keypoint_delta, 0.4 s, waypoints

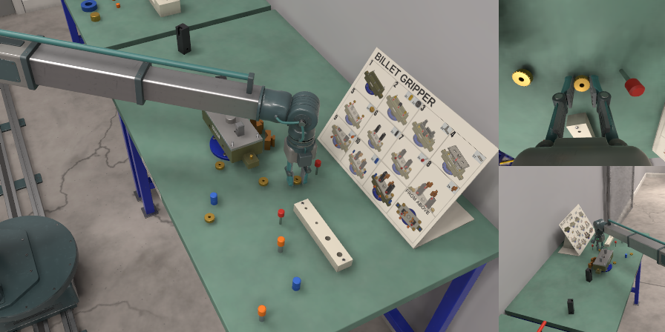R 128 1009 909, 0 100 0, 98 0 22, 24. Base. Camera 1027, 0 73 69, 100 0 0

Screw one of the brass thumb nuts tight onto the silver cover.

R460437529515500491486500511 B500500500
